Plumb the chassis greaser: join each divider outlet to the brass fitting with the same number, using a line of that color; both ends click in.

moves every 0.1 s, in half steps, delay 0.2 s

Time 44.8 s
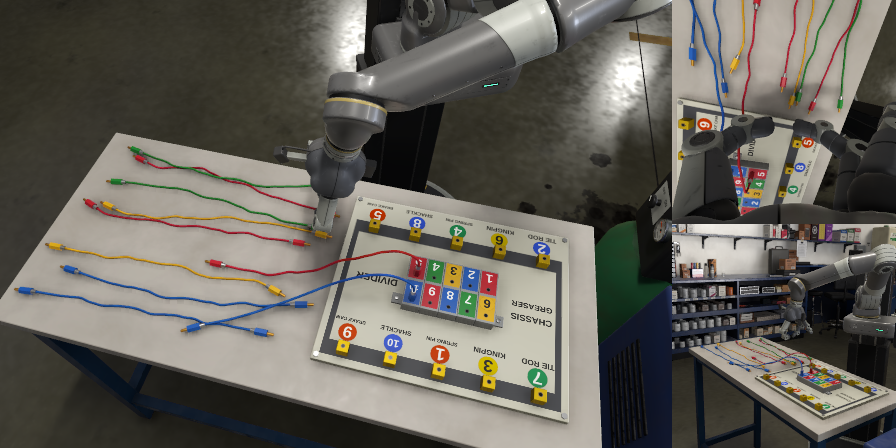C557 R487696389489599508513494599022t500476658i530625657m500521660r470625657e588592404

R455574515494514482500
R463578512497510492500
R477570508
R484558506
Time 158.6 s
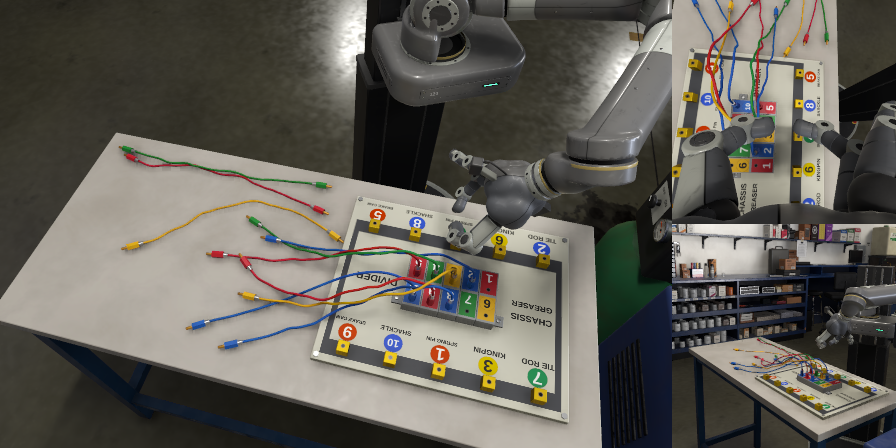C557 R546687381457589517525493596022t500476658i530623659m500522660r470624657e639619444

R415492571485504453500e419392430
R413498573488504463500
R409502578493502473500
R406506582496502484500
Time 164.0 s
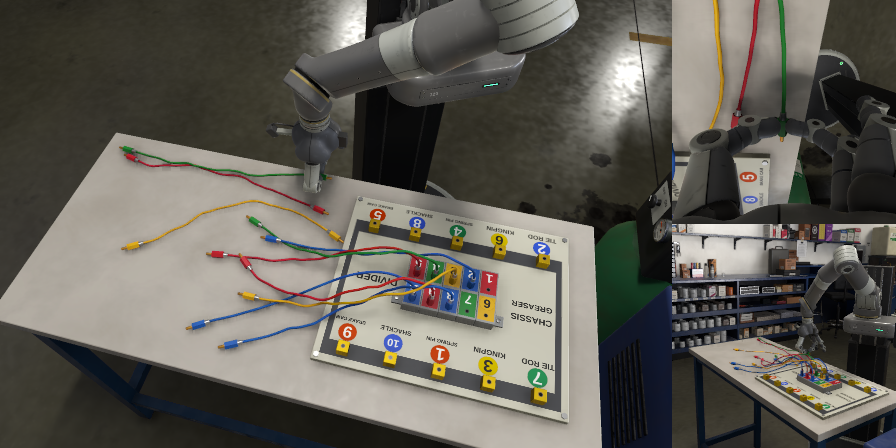C557 R488723431501600505521495598005t500484658i530599674m500512660r470604672e558595393

R500450478503500506500i500506497
R503434466505500514500t500510495m500484490
R508434455508500519500m500483490e610486539
R509442449508500523500
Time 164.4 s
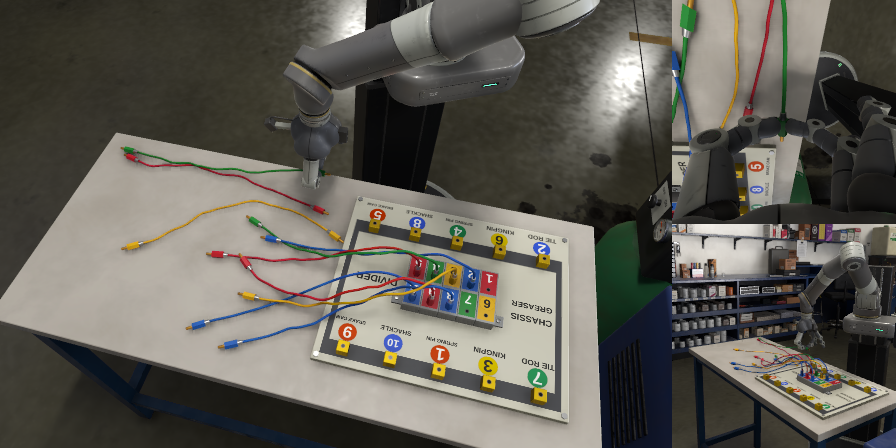C557 R488713426496600507522494597005t500484658i530604672m500512660r470605672e570590398

R509446445511498525500t500511494m500482489r500499500
R514450436513498531500i500499500m500481487
R519456426514498537500
R520458418516496541500t500512493i500498501m500480487r500499501e621594540
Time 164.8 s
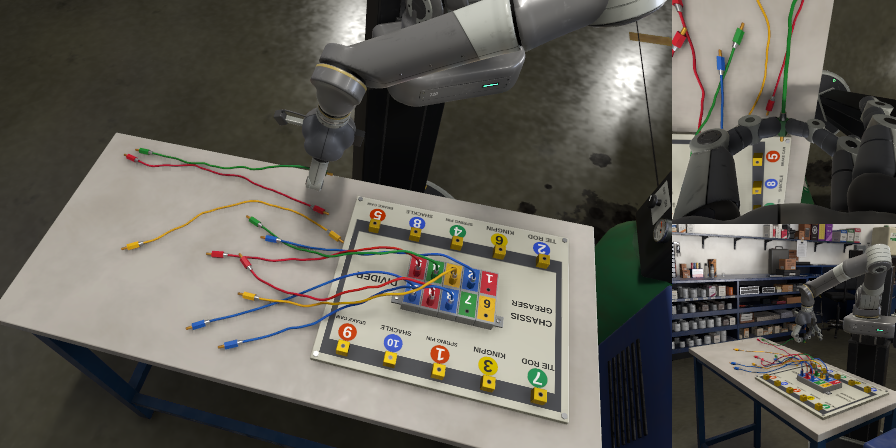C557 R489700414477596515523491597004t500484658i530604672m500512661r470604672e597597406

R523458413519494544500m500479486r500498501e600574550
R527460411517494547500t500513492i500498501m500478485e587586549
R540466416517494547500i500498501r500497501
R554474422519494546500t500514491i500497502m500477484r500498501
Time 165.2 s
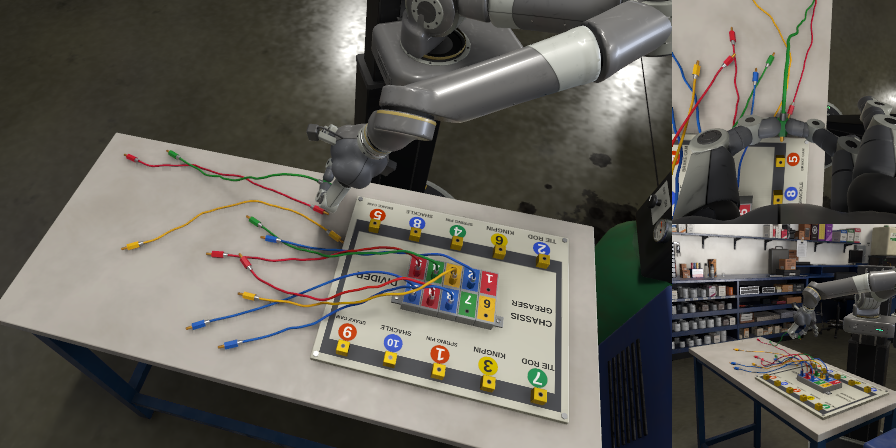C557 R495689394443578525523486596004t500484658i530602673m500512661r470602673e621616416

R567480429519492548500
R584490435521490550500t500515491i500497502m500476483r500498501
R598496438521492548500i500497501m500475482r500497502
R608500439519492544500
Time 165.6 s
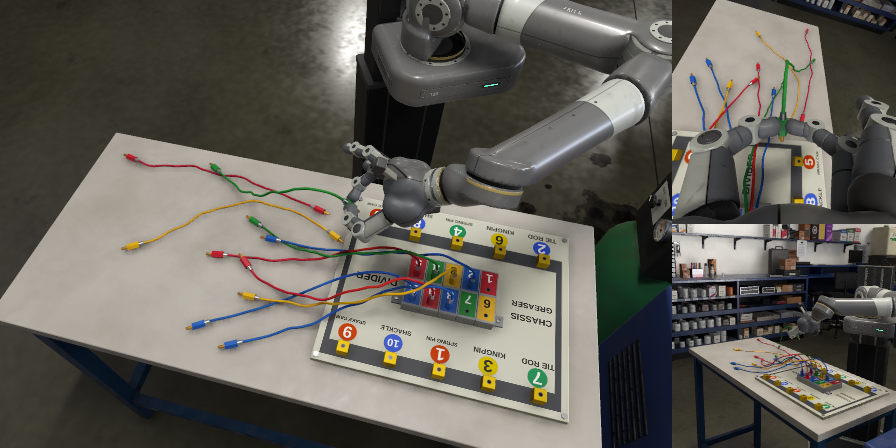C557 R511685378418548531524480595004t500484658i530599674m500512661r470600674e634647428

R611502441516492537500t500516490i500497501m500474481r500497502
R613500442513494527500
R611500441508498515500
R600506440505500506500
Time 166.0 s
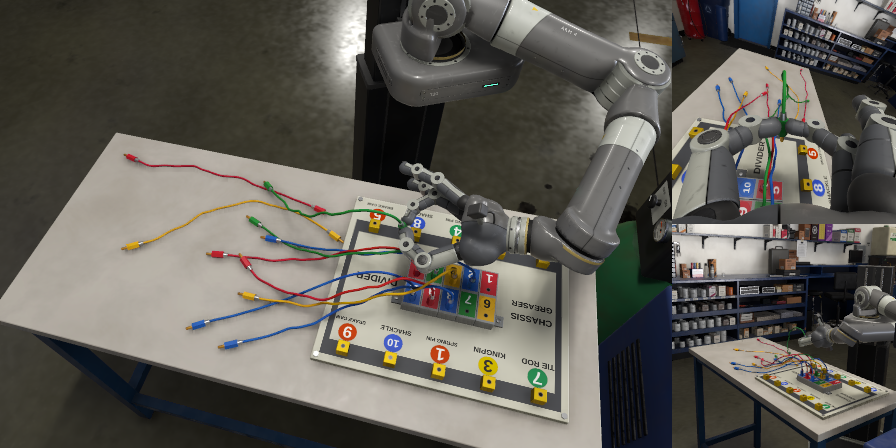C557 R536683365407523529524477594004t500484658i530596675m500512661r470597676e637663437

R585516441
R567532445
R545548449
R524562457
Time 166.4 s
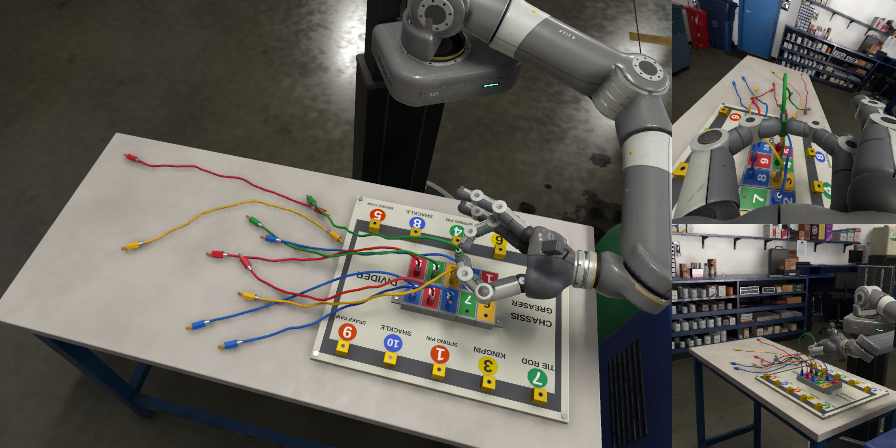C557 R554688352407521530524476594004t500484658i530596676m500512661r470596676e634662430

R507568471
R500570484
R499564492
R498554498500500500500
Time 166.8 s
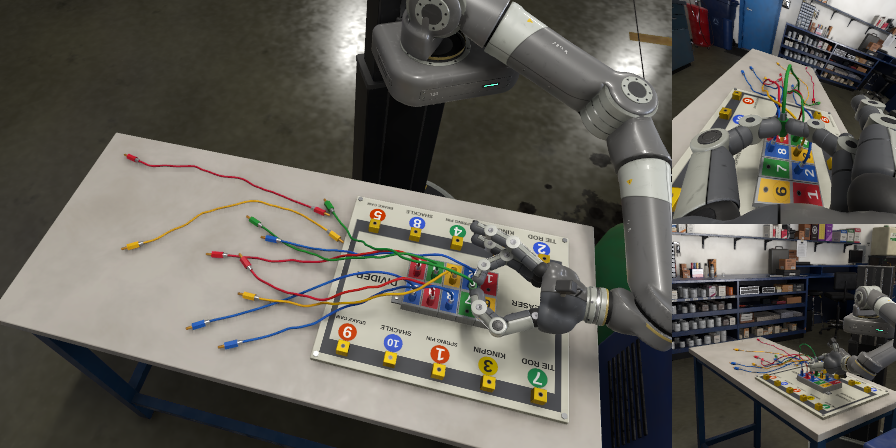C557 R557701347407521530525476594004t500484658i530596676m500512661r470596676e627668423

R498542500
R498530500500500498500
R500518500
hold
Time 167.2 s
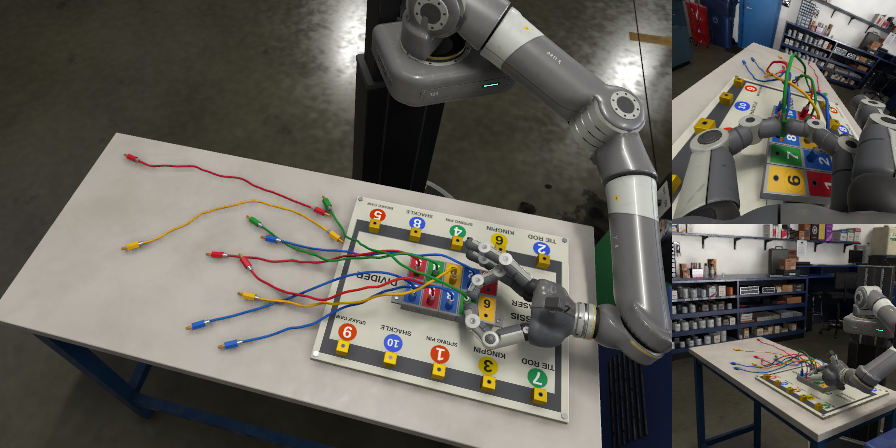C557 R556710346407521530525476594004t500484658i530596676m500512661r470596676e625673422

R500502500
hold
hold
hold
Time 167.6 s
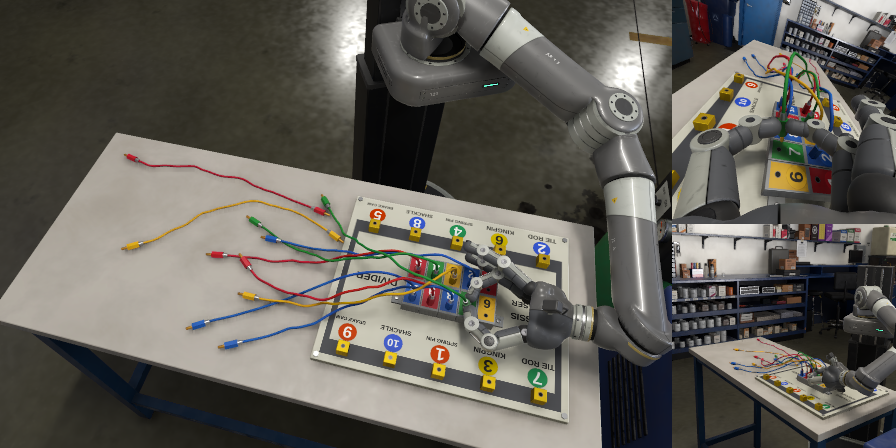C557 R556712347407521530525476594004t500484658i530596676m500512661r470596676e625673422

hold
R504508500
R506516499
R504516500
R502514500e497496494
R500512500e497494494
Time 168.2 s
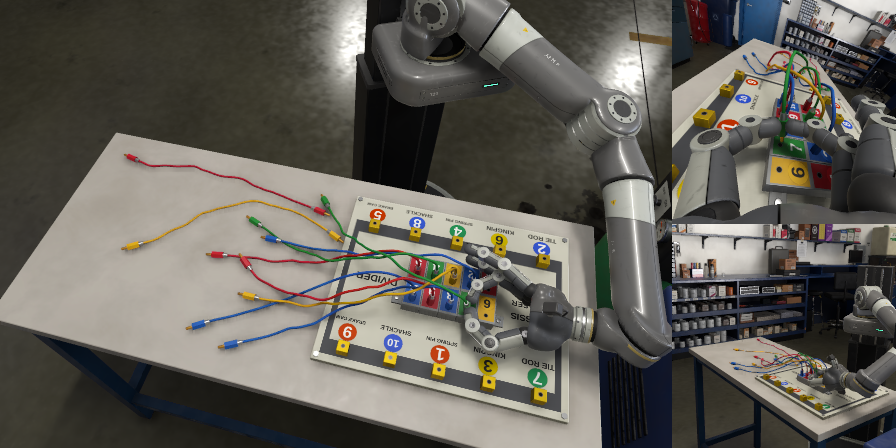C557 R557714346407521530525476594004t500484658i530596676m500512661r470596676e624674421

R502510500
R504508504
R507504505
R509506505
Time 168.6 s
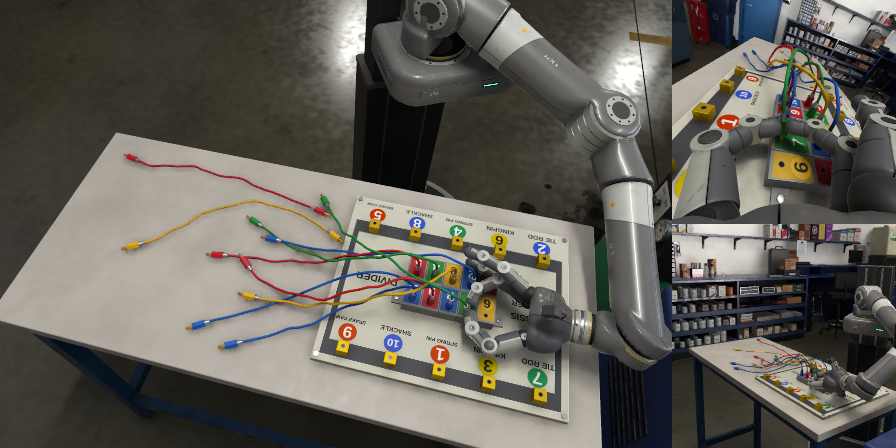C557 R558716347407521530525476594004t500484658i530596676m500511661r470596676e624674421

R513508507
R513508509
R511508507e504494502
Re504490500
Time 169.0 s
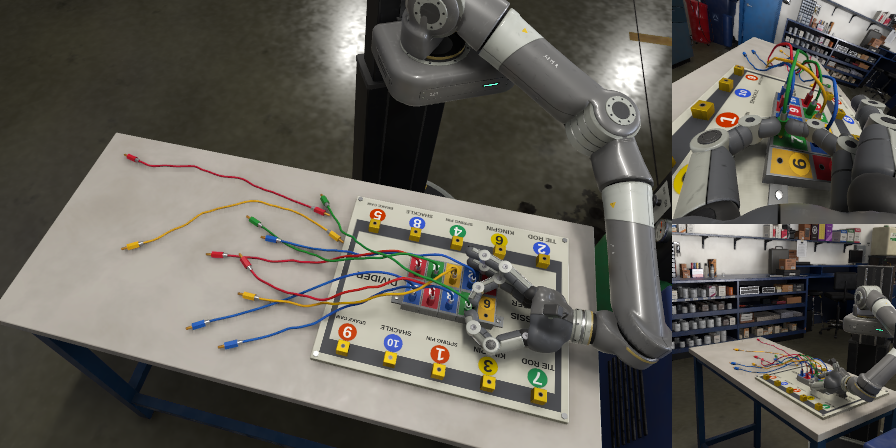C557 R559717347407521530525477594004t500483660i530596676m500511660r470596676e624674421

R507506505
hold
hold
R504504504
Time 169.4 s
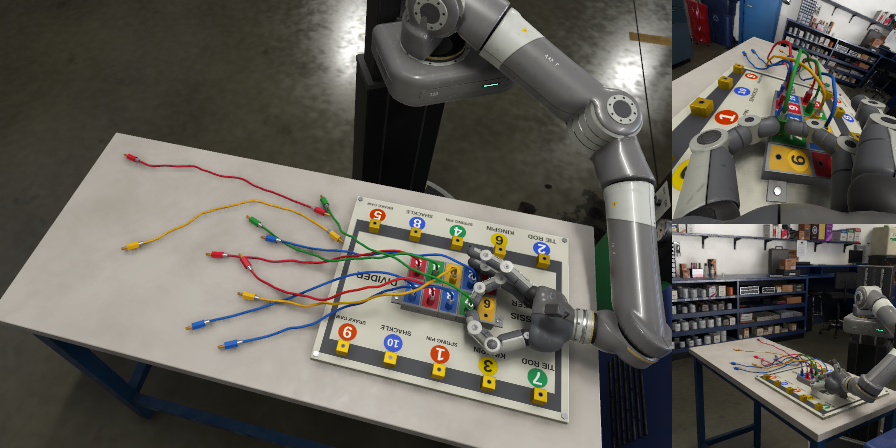C557 R559717347407521530525477594004t500483660i530596676m500510660r470596676e624673421

hold
hold
R502502504t500509495m500486492
R502502502t500501500m500499500
Rt500498500m500501500
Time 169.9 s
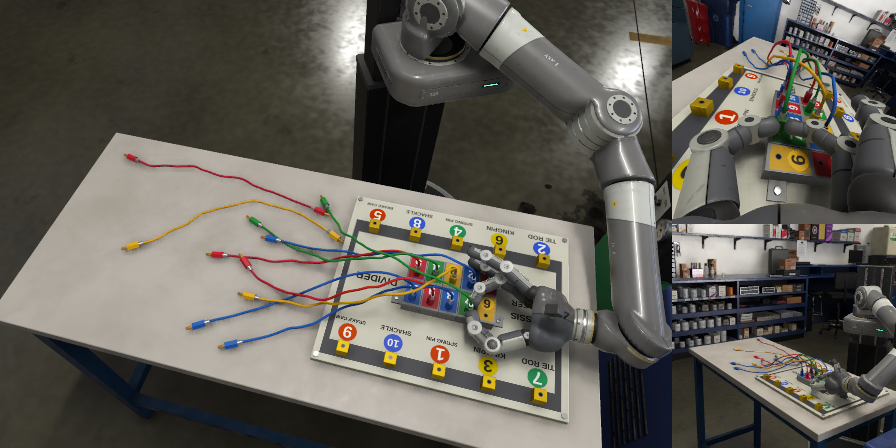C557 R559717347407521530525477594005t500483660i530596676m500511660r470596676e624673421

R502500502t500497500m500503500
Rt500496499m500504499
R500498502t500496499i500508496m500506499r500508496
R498494502t500499499i500516491r500517490
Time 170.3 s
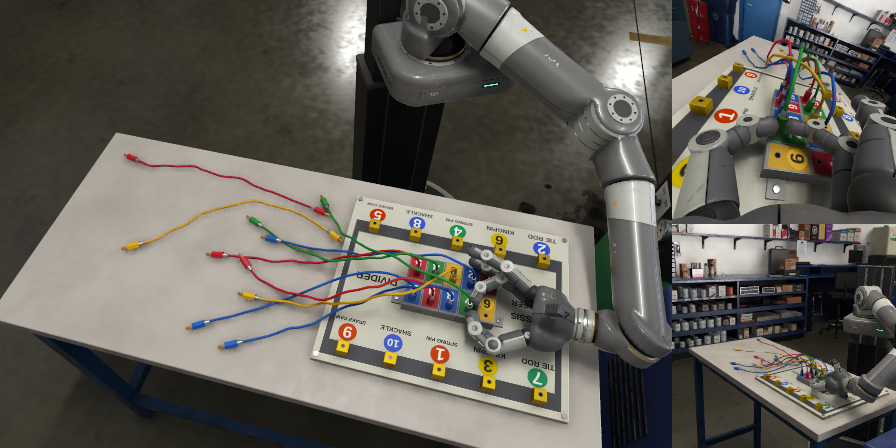C557 R560717348407521530525476594010t500480660i530596676m500513661r470596676e624673421

R498490502t500501499i500517490m500503500r500517490
R496484502t500502499i500516489r500515490
R494482503t500507499i500516488m500496500r500515488
R496484502m500495500
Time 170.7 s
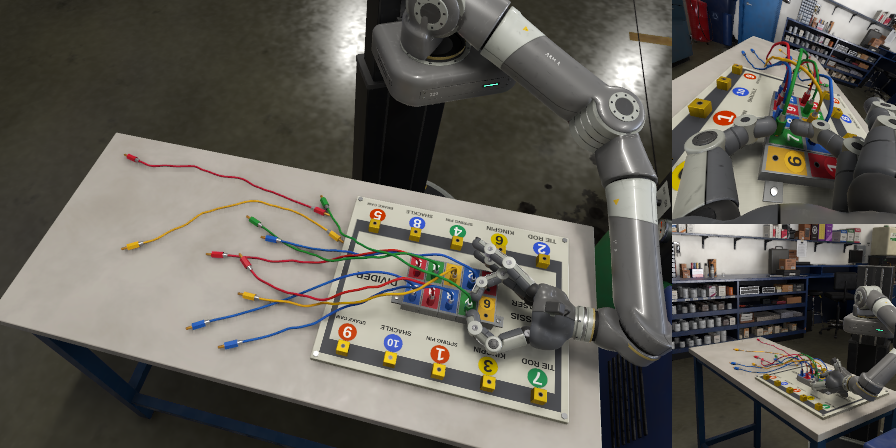C557 R559715348407521530525476594015t500479659i530613666m500517660r470614666e625672422

R496490500m500495500
R496494500t500499499m500495500
Rm500495500
Rt500500499m500499500
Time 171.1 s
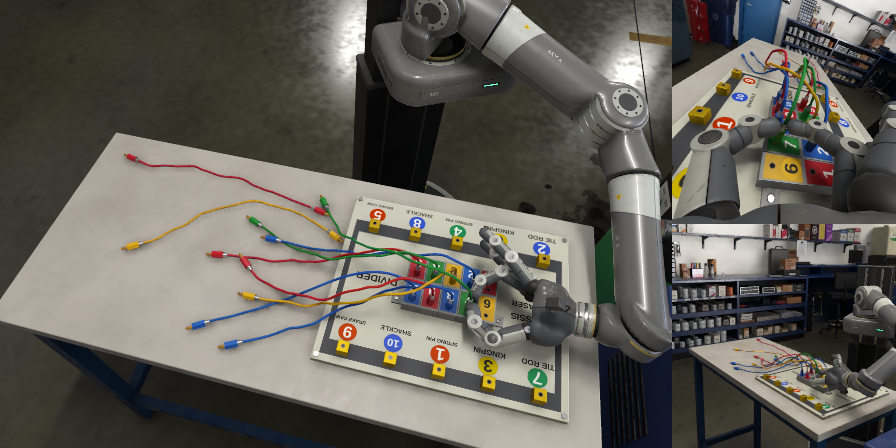C557 R558713348407521530525476594006t500483659i530624657m500512660r470625657e626670422

R502502500t500507497i500497503m500493496r500496503
R502508500t500510495i500493506m500489493r500493506
R504514500r500493506
R504518502t500511494i500492506m500487493r500492506
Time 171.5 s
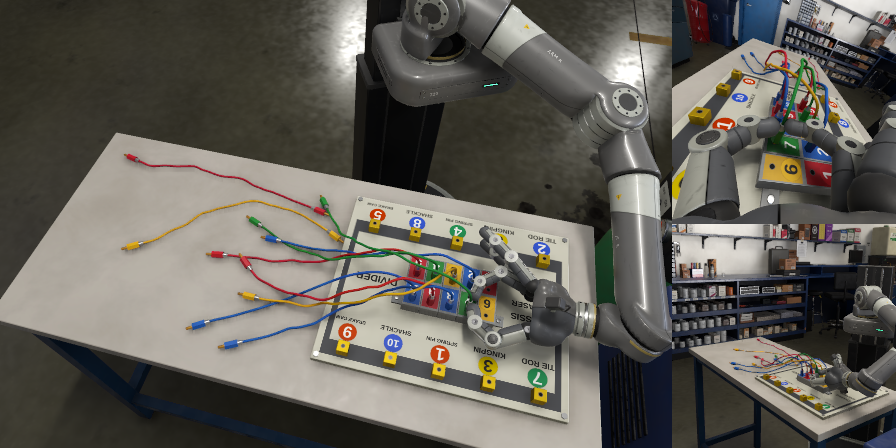C557 R559713348407521530525476594002t500484658i530620661m500509658r470620660e626671422

R504522502t500512493i500492506m500486492r500492506
R502522502t500514492i500492506m500484491r500492506
R504524504t500515491i500492505m500481489r500492505
R502524504t500517489i500492505m500479487r500492505
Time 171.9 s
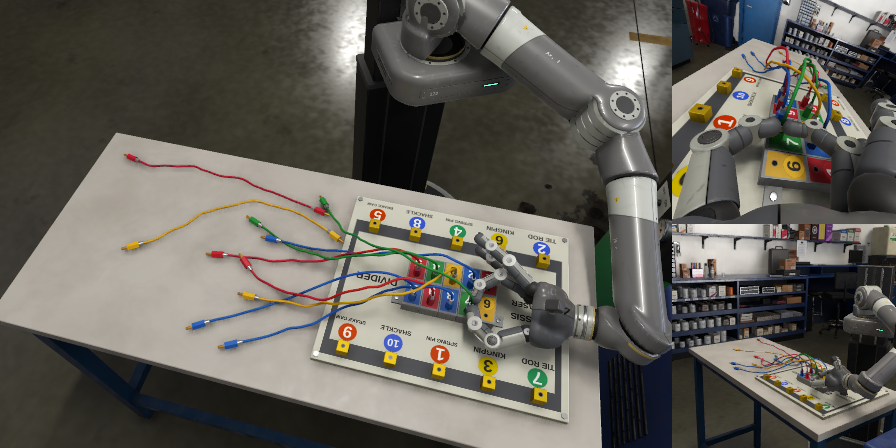C557 R559715348407521530525477594001t500484659i530611667m500509658r470611667e625672422

R503524506t500518489i500492505m500477486r500492505
R500524504i500492505r500492505
R500524502i500492504r500492504
R500524502
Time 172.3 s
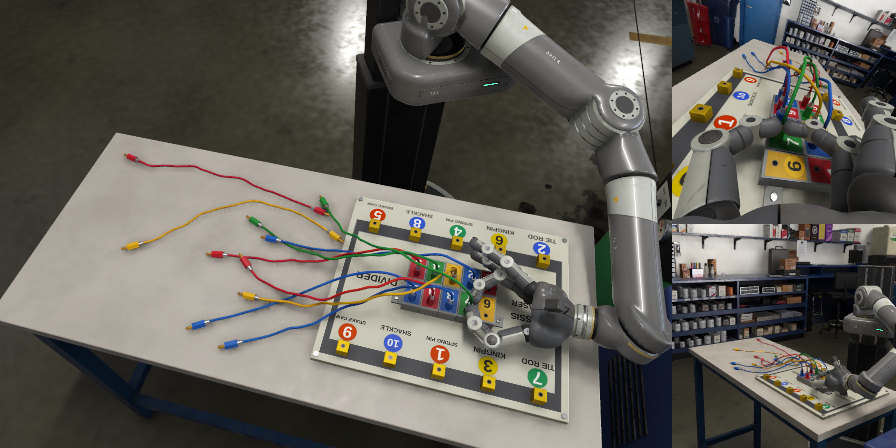C557 R559715348407521529524478594001t500485659i530603673m500509658r470603672e625672422

Rt500517488m500476485r500496502
Ri500496501r500497501
hold
Ri500498501
R500522502t500511492i500508497m500484491r500507497
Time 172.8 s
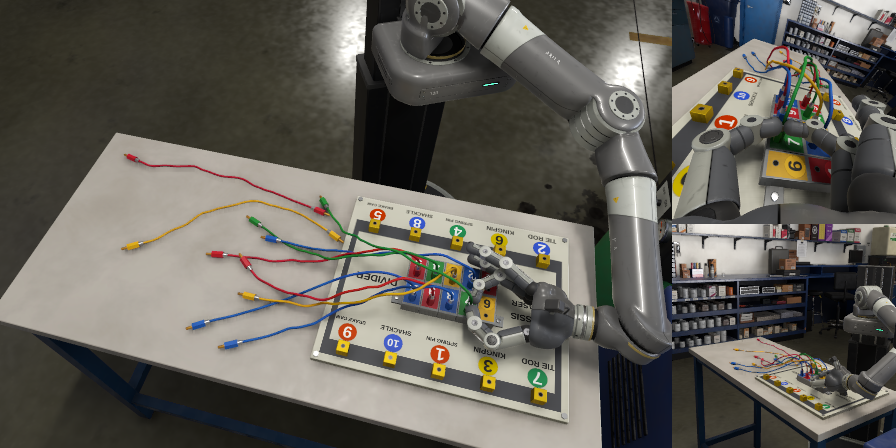C557 R559715348407521529524478594001t500485659i530594676m500510658r470595676e625672422

R500520502t500500496i500516491m500499498r500517491
R502514502t500492500i500519489m500510502r500522487
R506508501t500490500i500516490m500512502
R516494500t500490501i500514490m500513503r500515488
R524476496t500494499i500511491m500507501
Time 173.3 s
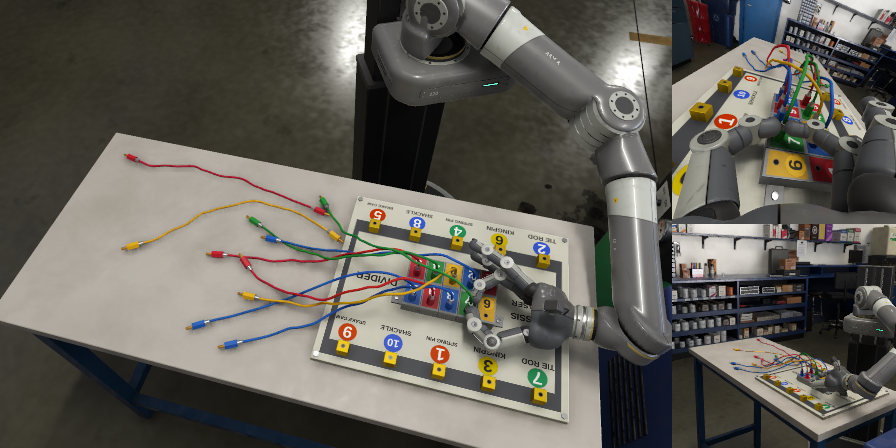C557 R559716348407522530525476594009t500482658i530611667m500514658r470613666e625672421

R524460496t500498499m500502500
R518446498t500501500m500499500
R503430510
R482424520
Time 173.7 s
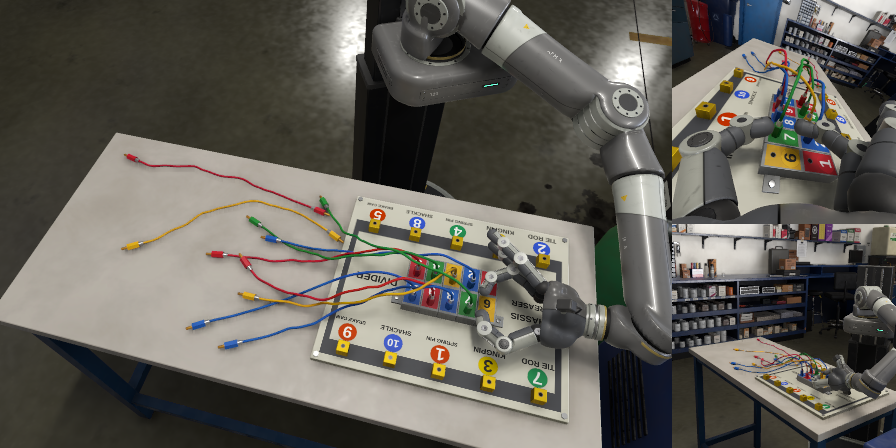C557 R563710347407521530525476594025t500475657i530624658m500523660r470624657e627667422

R459428532500502498500
R440438544498506496500
R425454554495512488500
R413466559492518477500
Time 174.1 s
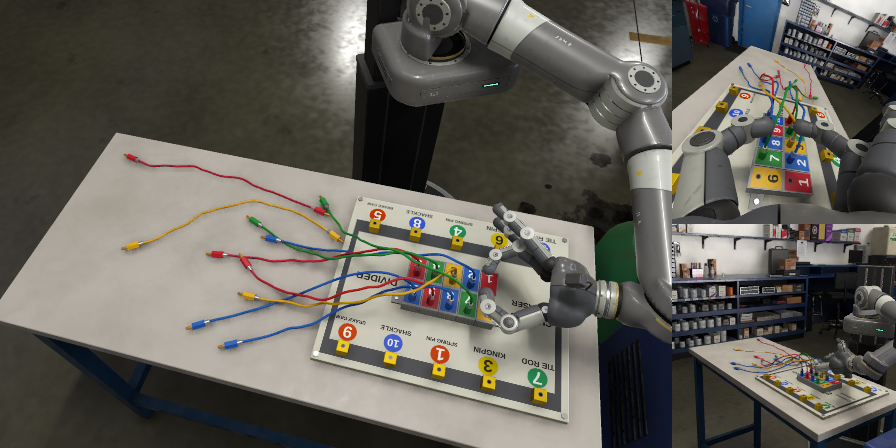C557 R556692354408524531526476594022t500476658i530624657m500522660r470624657e633659429

R410474561484526465500
R410480561477534456500
R410486559475536450500
R410492559471536451500
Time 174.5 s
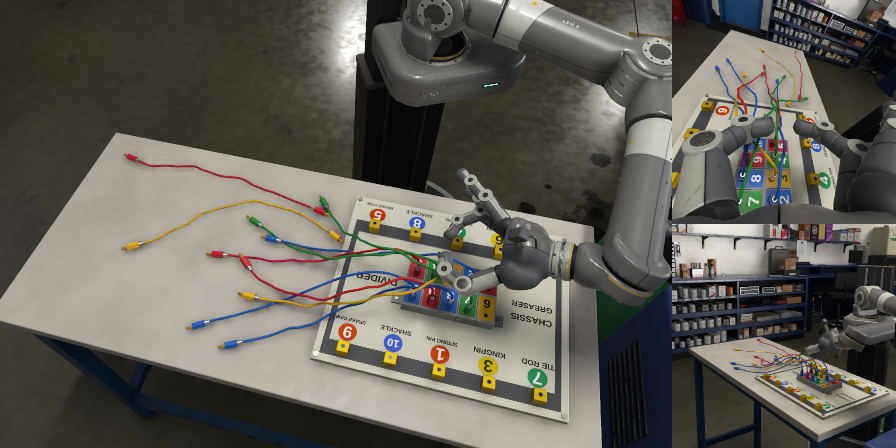C557 R537686368425549543538479590022t500476658i530624657m500522660r470624657e633643426

R410496561467536451500
R410500563465536451500
R410504561463536453500
R414512561461534456500
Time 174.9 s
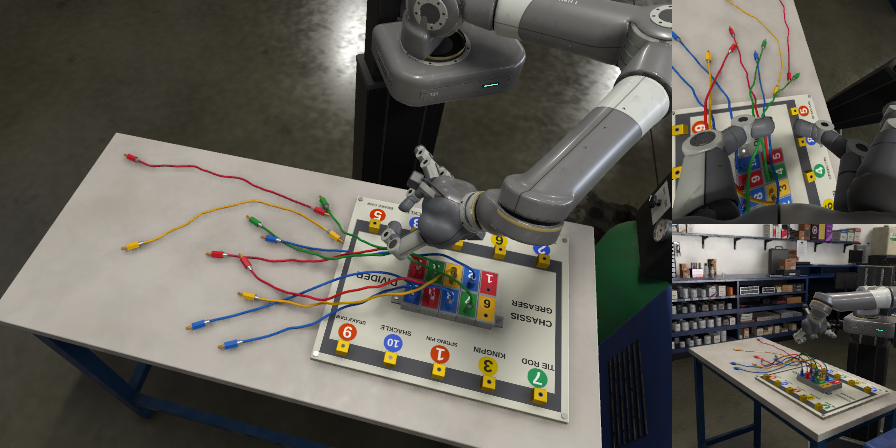C557 R520686380457579544552482583022t500476658i530624657m500522660r470624657e620619413

R419526558462532462500
R425540554465530467500
R434558547469526475500
R444572542476520482500
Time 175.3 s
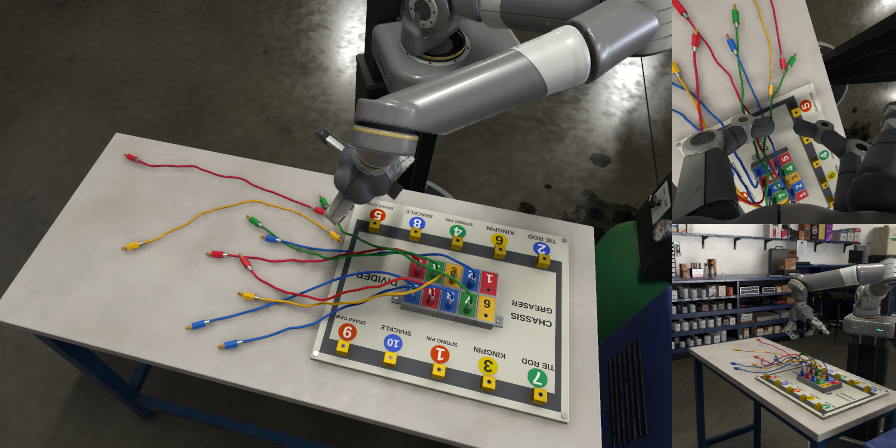C557 R500693394500598521569485571022t500476658i530624657m500522660r470624657e594601401

R457580534487512491500
R466582526496506496500
R478574516498504500500
R487560509
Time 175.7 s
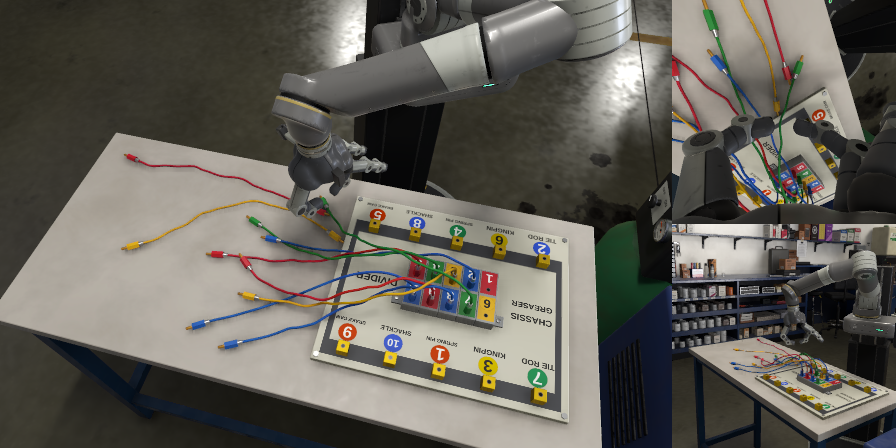C557 R491708401511599509575486565022t500476658i530624657m500522660r470624657e573603392

R495540507
R498526502
R498514500
R500506500
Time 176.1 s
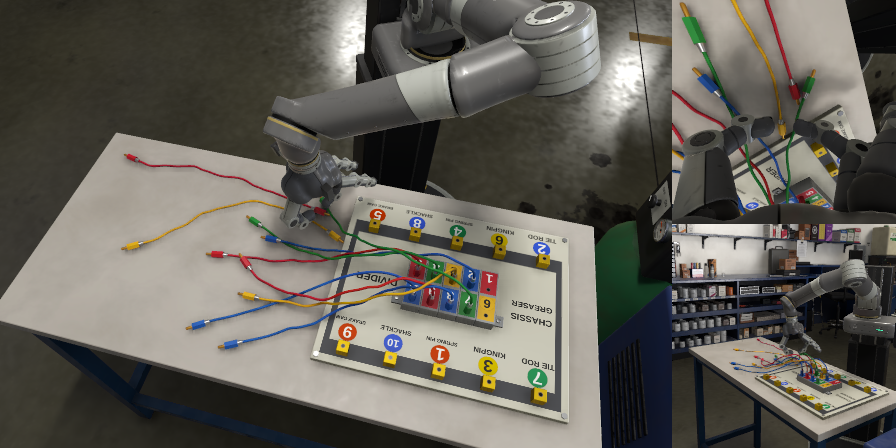C557 R488720403511599509576486564022t500476658i530624657m500522660r470624657e570610388

hold
hold
hold
R502510498500490500500
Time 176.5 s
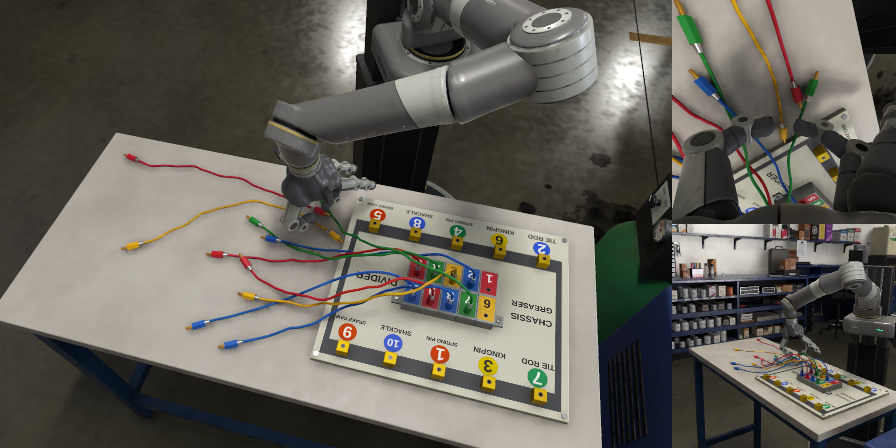C557 R488721403511599509576486564022t500476658i530624657m500522660r470624657e570610388

R506522495500480500500
R508532495500480500500
R508538495500484500500
R506534497500490500500
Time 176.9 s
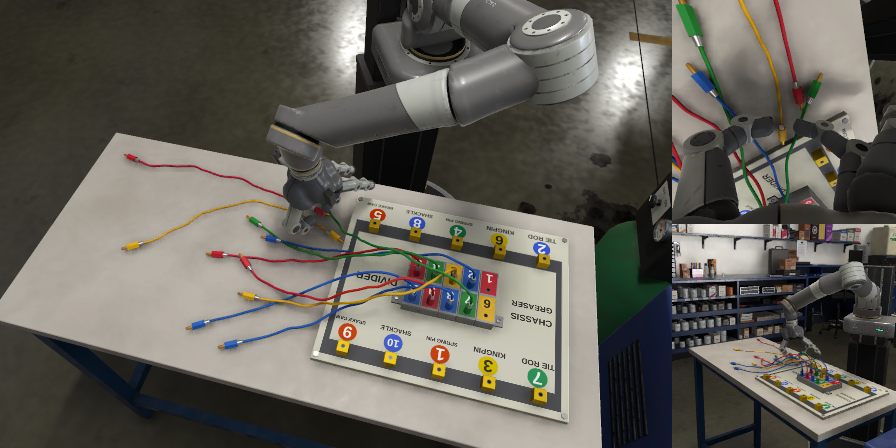C557 R489724402510599510569486571022t500476658i530624657m500522660r470624657e570612387

R506524495
R513512491
R518504484
R522500484
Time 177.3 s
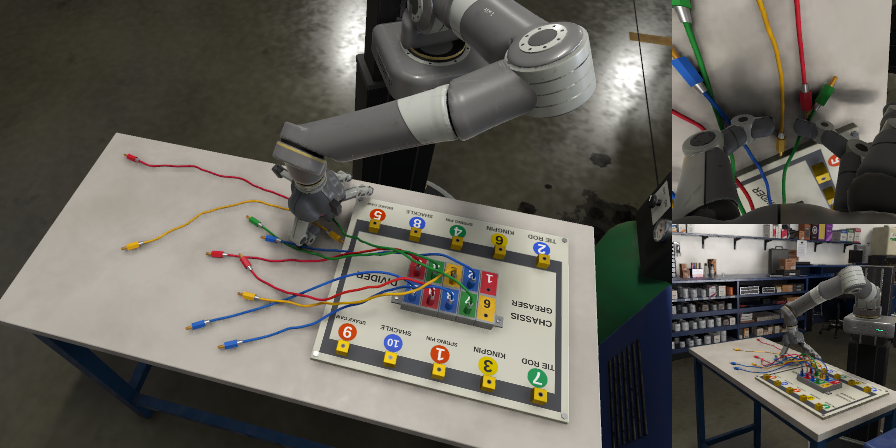C557 R490731401509599510565486575022t500476658i530624657m500522660r470624657e571615386

R522502484
R517502486
R511500489
R507500493
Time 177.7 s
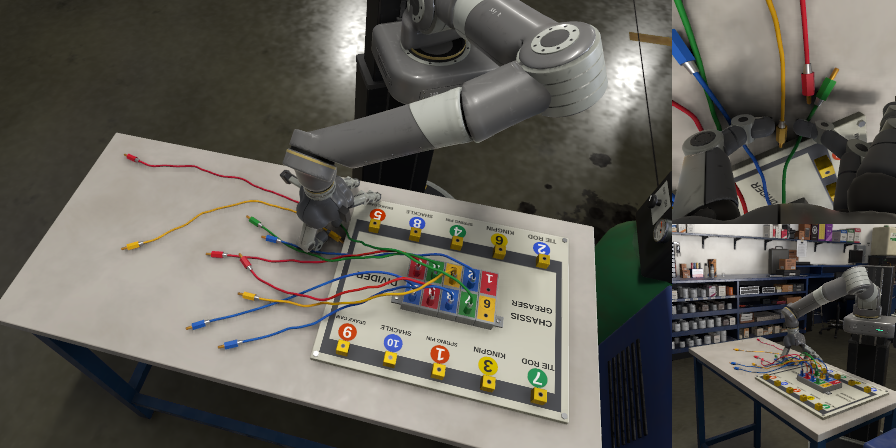C557 R495731398509599510565486575022t500476658i530624657m500522660r470624657e576616388

hold
hold
Rt500503500m500496500
Rt500504500m500495500
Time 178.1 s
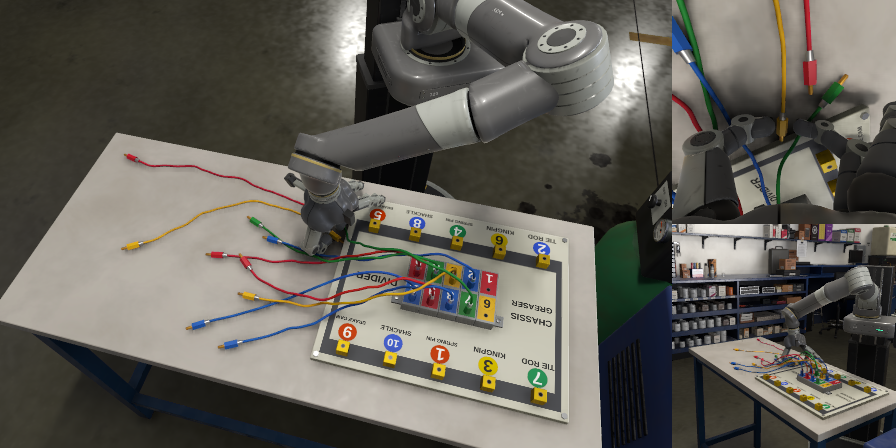C557 R496731396509599510565486575022t500476658i530624657m500522660r470624657e577615388

Rt500504500m500495500
Rt500504500m500495500
Rt500504500m500495500
Rm500495500
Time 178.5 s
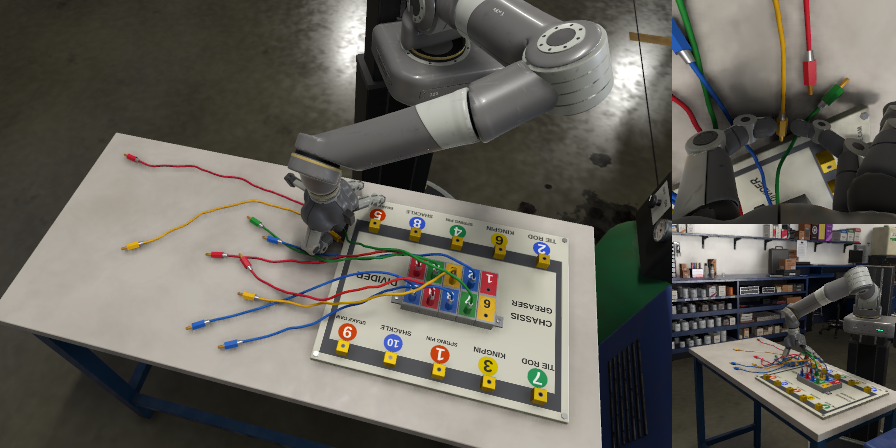C557 R496731396509599510565486575013t500480658i530624657m500517660r470624657e577615388

Rt500504499m500495500
Rt500499499m500499500
Rt500502498i500499501m500496498r500499501
Rt500503498i500495505m500495497r500497503
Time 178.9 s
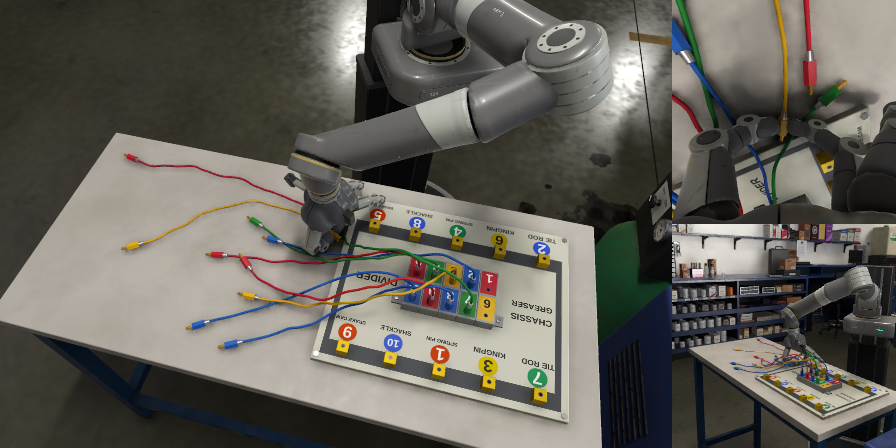C557 R496731396509599510565486575007t500483658i530624657m500513660r470624657e577615388

Ri500493506r500496504
R498498502i500493506m500495498r500494505
R494492505t500503499i500494505m500494497r500492506
R489486511t500504499i500493505m500493497r500492506
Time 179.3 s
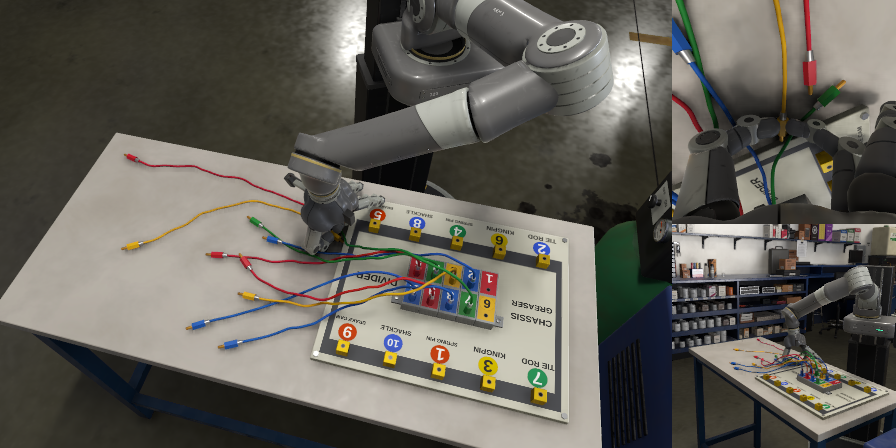C557 R496731397509599510565486575006t500483657i530618662m500512660r470621660e577615388

R483482514t500505498i500493505m500492496r500492506
R485478512r500492505
R489476509t500506497i500493504m500490495r500492505
R495478507i500493505r500492505
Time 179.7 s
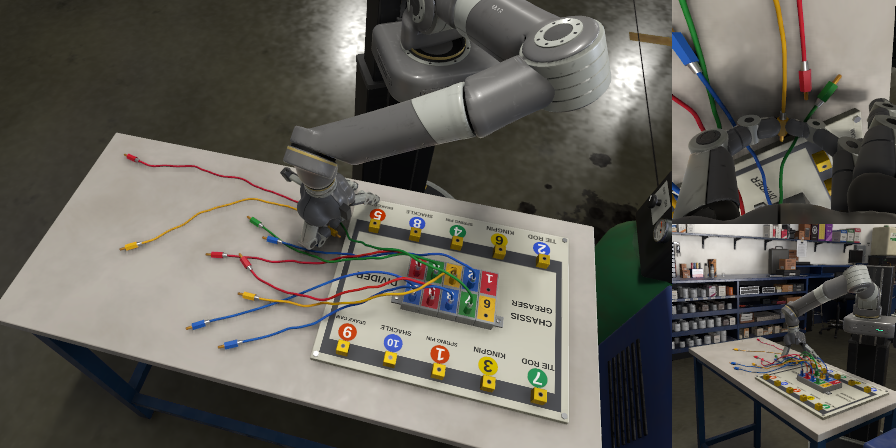C557 R494728399509599510565486575005t500483658i530612667m500512660r470612667e574612388

R498482502i500492505r500492505
R500488500i500493504r500492505
Ri500498501m500490494r500492504
Ri500498501
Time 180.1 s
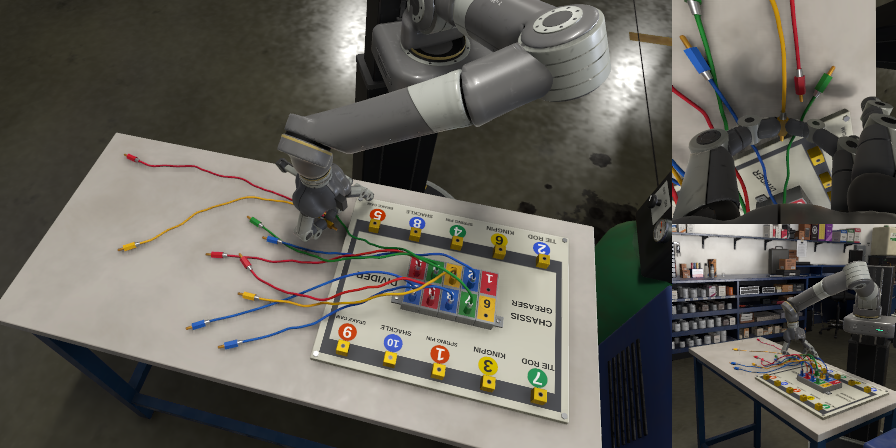C557 R493723400509599510565486575005t500483658i530604672m500512660r470603672e574609389

Ri500498501
Rr500498501
hold
hold
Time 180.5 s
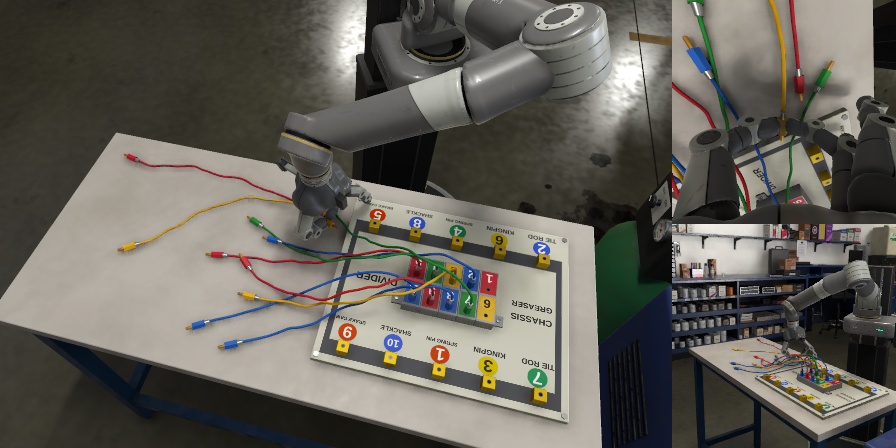C557 R493723400509599510565486575005t500483658i530600674m500512660r470596676e574609389

Ri500498501r500499500
R500496498t500509496i500499500m500486492r500502499
R500484496t500511494i500501499m500482489r500504498
R499466490502496502500t500512493m500481488r500505498
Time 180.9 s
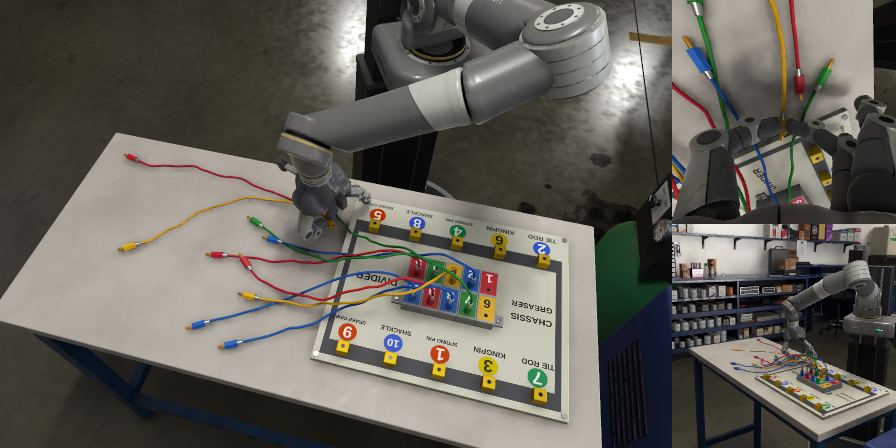C557 R493723400509599510565486575005t500484658i530599675m500512660r470595676e574609389

R502446480507488507500t500513493m500480487r500504498
R507430469513480513500m500479487e565492526
R515424454520474522500t500513492m500478486e592508533
R522424437525468532500e608526539
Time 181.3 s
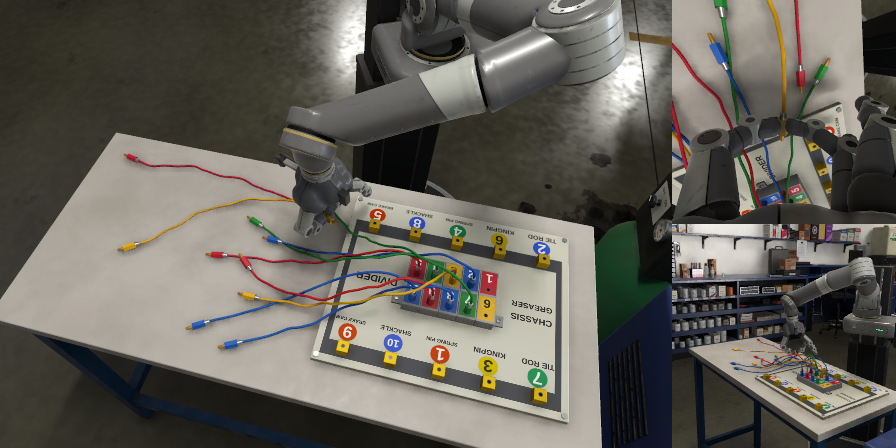C557 R493711396503599516559486580004t500484658i530600674m500512661r470600674e582606393

R529430425528462539500t500514491i500499500m500477484r500499500e617554542
R534436420529460547500e617578546
R540444420527460552500t500515491i500498501m500476483r500498501e608586551
R548452423525460552500e600598558
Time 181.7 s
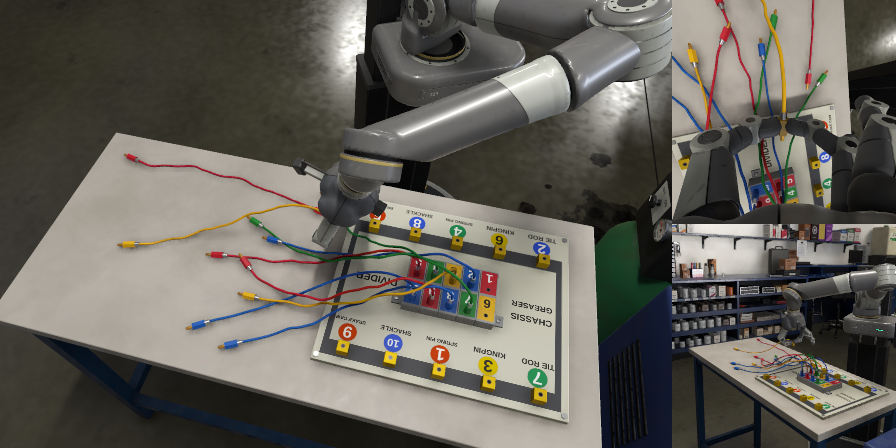C557 R498695381469590531540483590004t500484658i530599674m500512661r470599674e607616403

R561464429522458554500t500515490i500498501m500474482r500498501e598610573
R574476438518458555500t500516490i500497501m500474481r500497501
R589488449516458555500
R596496456512458555500
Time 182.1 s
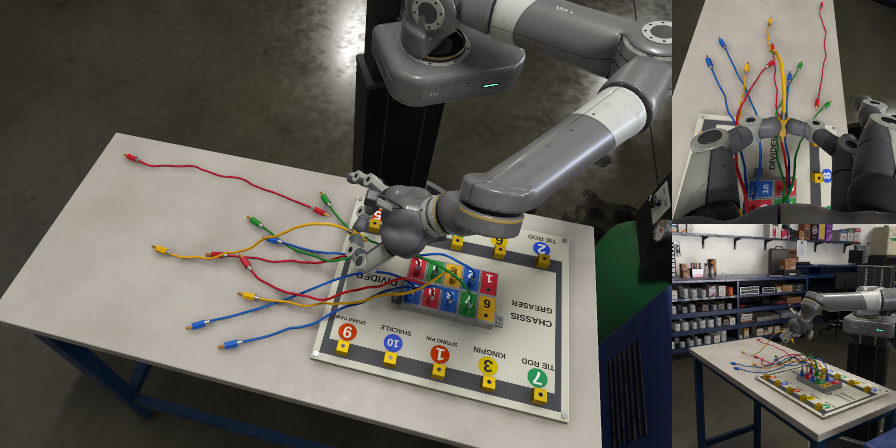C557 R513685364424560525516479597004t500485658i530596675m500512661r470596675e627638418

R600500460507460550500i500499501r500499501
R603500462504466542500e528596594
R604500459503474532500e517548565
R604502457502482522500e512508537
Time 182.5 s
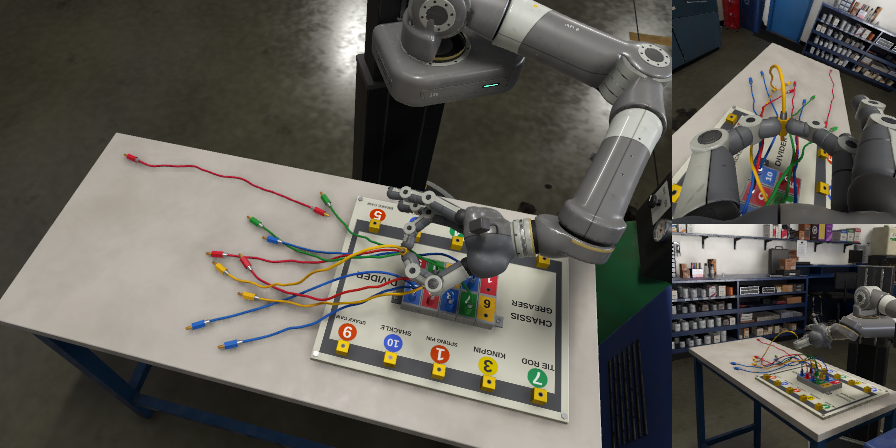C557 R532684355405531505498477597004t500485658i530596676m500512661r470596676e639663441

R602506458501490510500e505494510
R595516462500496504500e500494496
R578534472e495504490
R560550482e493510489
